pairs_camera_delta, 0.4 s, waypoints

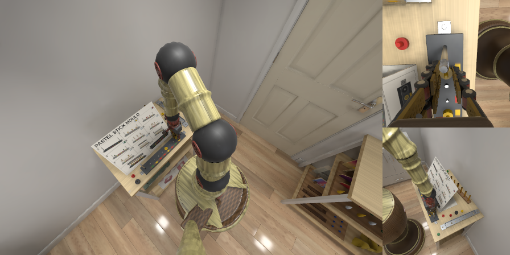R -108 67 1013, 0 51 86, 75 57 -33, 21. Base. Camera 1754, 0 -51 -86

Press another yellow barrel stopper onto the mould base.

position x=+1 y=+4 z=+7 grip=-21
